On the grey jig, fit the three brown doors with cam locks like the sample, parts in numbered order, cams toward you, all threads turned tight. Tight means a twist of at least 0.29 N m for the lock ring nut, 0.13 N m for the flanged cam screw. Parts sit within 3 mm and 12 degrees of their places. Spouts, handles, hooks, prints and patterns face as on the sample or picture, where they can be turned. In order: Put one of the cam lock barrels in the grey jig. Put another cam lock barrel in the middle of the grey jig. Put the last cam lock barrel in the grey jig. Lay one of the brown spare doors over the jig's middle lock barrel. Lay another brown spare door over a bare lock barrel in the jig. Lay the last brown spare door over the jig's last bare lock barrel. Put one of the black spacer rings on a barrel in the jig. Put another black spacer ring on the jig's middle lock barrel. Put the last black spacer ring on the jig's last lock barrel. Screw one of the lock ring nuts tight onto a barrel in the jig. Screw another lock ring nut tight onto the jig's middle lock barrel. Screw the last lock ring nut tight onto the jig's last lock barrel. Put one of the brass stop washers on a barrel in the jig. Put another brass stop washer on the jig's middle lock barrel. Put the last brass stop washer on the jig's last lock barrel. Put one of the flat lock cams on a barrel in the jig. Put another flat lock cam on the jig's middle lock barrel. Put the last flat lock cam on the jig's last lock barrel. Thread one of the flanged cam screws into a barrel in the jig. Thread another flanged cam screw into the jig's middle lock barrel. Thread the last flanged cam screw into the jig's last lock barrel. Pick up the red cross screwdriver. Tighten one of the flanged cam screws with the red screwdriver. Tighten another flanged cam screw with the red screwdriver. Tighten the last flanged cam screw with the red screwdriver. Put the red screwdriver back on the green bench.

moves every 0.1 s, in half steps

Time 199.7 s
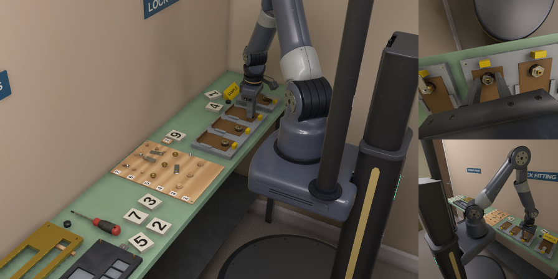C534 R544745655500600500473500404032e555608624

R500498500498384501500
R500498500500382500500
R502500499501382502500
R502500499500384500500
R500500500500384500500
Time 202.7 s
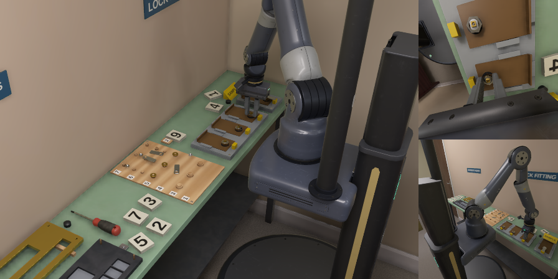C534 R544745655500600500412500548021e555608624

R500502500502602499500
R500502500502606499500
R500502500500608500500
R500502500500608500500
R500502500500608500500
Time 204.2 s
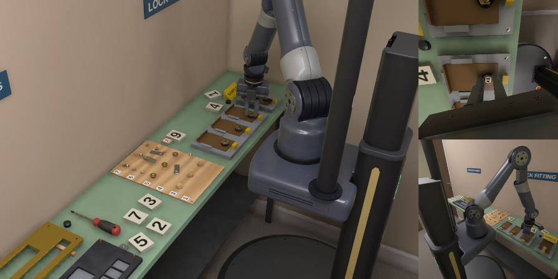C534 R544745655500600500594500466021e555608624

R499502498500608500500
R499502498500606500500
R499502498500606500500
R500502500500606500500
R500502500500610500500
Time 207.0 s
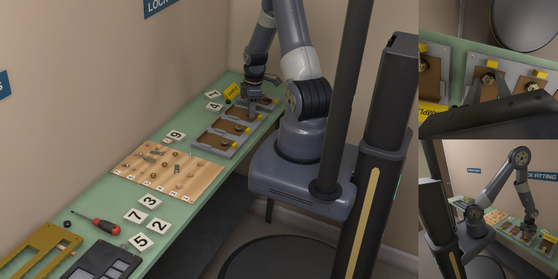C534 R544745655500600500512500401032e555608624

R500498500498384501500
R500500500498384501500
R500500497501384502500
R500500497501384502500
R500498500500384500500
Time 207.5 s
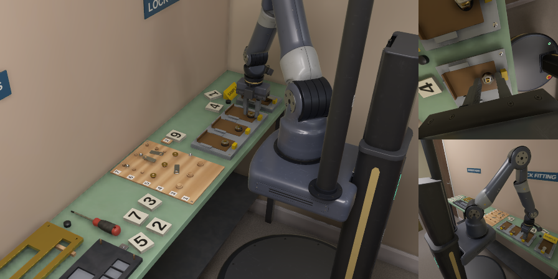C534 R544745654500600500593500464032e555608624

R501500502500382500500
R500500500498382501500
R502500499498382501500
R500498500500384500500
R502498499501386502500
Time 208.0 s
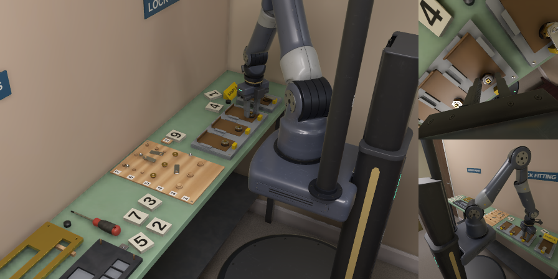C534 R544745655500600500574500567032e555608624

R500500497500384503500
R500500500500384500500
R500500500500384500500
R500498500500386500500
R502498499500384500500
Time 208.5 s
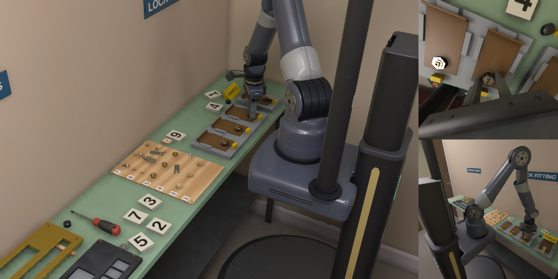C534 R544745655500600500475500597032e555608624

R500500500501384502500
R500500500500384503500
R502500499498394501500
R502500499500434500500
hold
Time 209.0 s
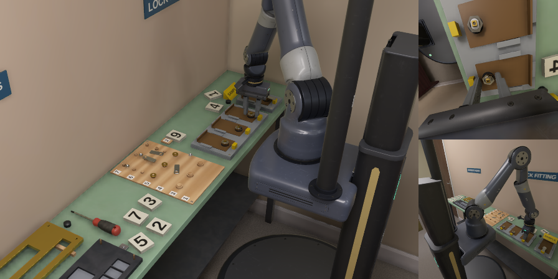C534 R544745655500600500408500539032e555609624

hold
R499500498500500500468
hold
hold
hold
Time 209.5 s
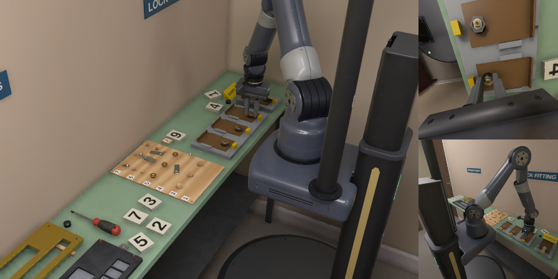C534 R544745655500600500407500537021e555609624

hold
R500500500500528500500
R500500500500572500500
R500500500502600499500
R500500500502608499500
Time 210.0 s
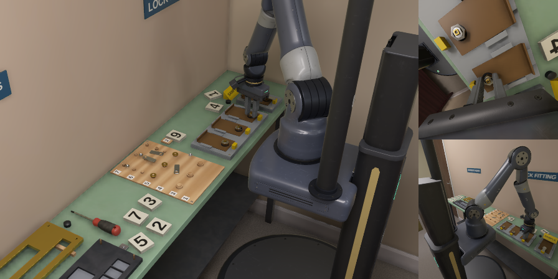C534 R544745655500600500432500574021e555609624

R502500499500608500500
R502500499500606500500
R502500499499606498500
R502500499499606498500
R502500499499608498500
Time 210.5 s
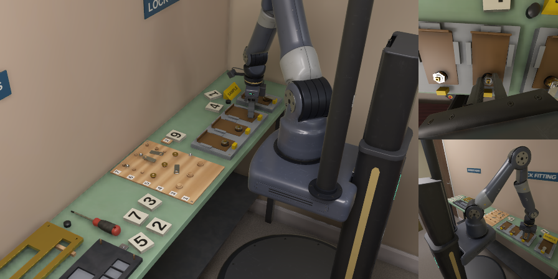C534 R544745655500600500526500597021e555609624

R502500499499608498500
R502500499499608498500
R500500497500608500500
R500500497502608499500
R500500497499610498500
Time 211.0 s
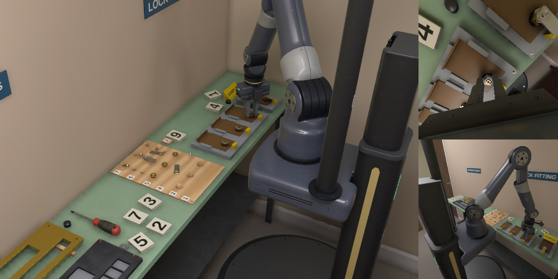C534 R544745655500600501595500530021e555609624

R500500497499610498500
R500500497500610500500
R500500497500608500500
R500500497500608500500
R500500497500608500500
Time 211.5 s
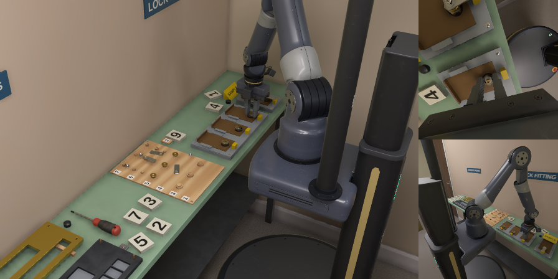C534 R544745655500600500576500435021e555609624

R499500498500608500500
R499500498500606500500
R499500498500608500500
R499500498500606500500
R499500498500608500500
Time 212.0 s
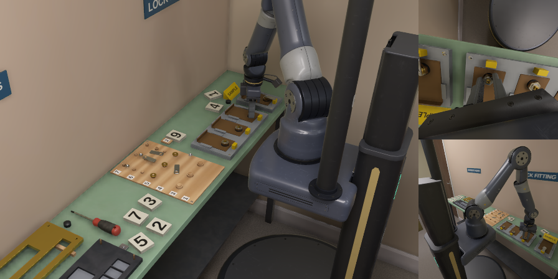C534 R544745655501600500486500401021e555609624

R500500500500608500500
R500500500500606500500
R500500500500580500500
R500500500500536500500
hold
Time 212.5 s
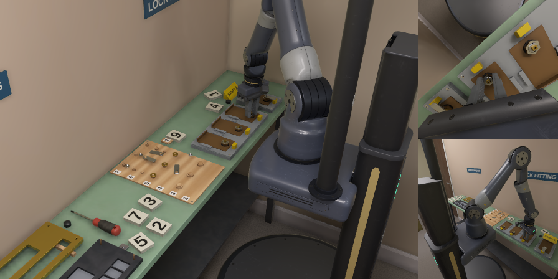C534 R544745655500600500421500439021e555609624

hold
hold
R500500500500500500511
hold
hold
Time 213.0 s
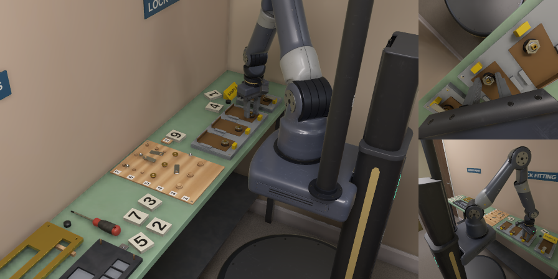C534 R544745655500600500421500439032e555609624

hold
hold
R500498500501470502500
R500498500501426502500
R500498500500398500500
R499498498498388501500
